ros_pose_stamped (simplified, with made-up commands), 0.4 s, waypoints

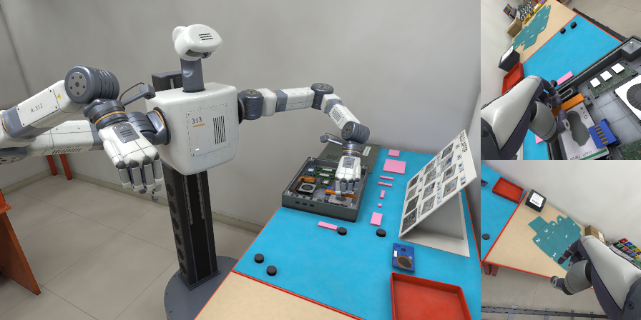R 461 -340 337, 0 0 -100, 98 18 0, 15, tips 15 25 125, 15 68 125, 6 43 74, -10 41 66, -22 39 60. L 452 312 62, 0 0 -100, -45 89 0, 4, tips 18 -33 107, 19 -59 109, 7 -45 63, -10 -43 56, -22 -42 51. Base. Camera 991 -495 628, -74 53 -41, 60 80 -5
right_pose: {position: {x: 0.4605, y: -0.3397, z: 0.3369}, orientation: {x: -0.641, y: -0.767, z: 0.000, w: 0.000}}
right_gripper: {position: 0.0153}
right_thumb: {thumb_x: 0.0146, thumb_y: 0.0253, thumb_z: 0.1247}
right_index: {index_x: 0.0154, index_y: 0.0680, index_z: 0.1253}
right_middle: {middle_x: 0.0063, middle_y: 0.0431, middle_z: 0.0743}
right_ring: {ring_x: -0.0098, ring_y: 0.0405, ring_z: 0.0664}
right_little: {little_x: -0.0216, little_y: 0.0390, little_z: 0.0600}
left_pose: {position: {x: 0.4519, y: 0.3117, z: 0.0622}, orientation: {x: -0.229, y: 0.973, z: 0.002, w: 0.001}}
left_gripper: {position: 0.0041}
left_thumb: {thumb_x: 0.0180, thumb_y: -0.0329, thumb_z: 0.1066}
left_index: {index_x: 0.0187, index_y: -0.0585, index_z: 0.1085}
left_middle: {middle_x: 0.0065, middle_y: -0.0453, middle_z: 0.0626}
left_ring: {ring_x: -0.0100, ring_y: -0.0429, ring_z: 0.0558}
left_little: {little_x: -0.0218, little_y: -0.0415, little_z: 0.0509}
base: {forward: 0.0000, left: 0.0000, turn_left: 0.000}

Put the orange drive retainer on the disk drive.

right_pose: {position: {x: 0.4602, y: -0.3398, z: 0.3370}, orientation: {x: -0.641, y: -0.767, z: 0.000, w: 0.000}}
right_gripper: {position: 0.0152}
right_thumb: {thumb_x: 0.0147, thumb_y: 0.0258, thumb_z: 0.1248}
right_index: {index_x: 0.0150, index_y: 0.0677, index_z: 0.1255}
right_middle: {middle_x: 0.0063, middle_y: 0.0432, middle_z: 0.0745}
right_ring: {ring_x: -0.0098, ring_y: 0.0406, ring_z: 0.0665}
right_little: {little_x: -0.0214, little_y: 0.0390, little_z: 0.0595}
left_pose: {position: {x: 0.4511, y: 0.3116, z: 0.0603}, orientation: {x: -0.229, y: 0.973, z: 0.002, w: 0.001}}
left_gripper: {position: 0.0005}
left_thumb: {thumb_x: 0.0179, thumb_y: -0.0374, thumb_z: 0.1040}
left_index: {index_x: 0.0197, index_y: -0.0525, index_z: 0.1050}
left_middle: {middle_x: 0.0066, middle_y: -0.0446, middle_z: 0.0631}
left_ring: {ring_x: -0.0101, ring_y: -0.0432, ring_z: 0.0557}
left_little: {little_x: -0.0214, little_y: -0.0415, little_z: 0.0509}
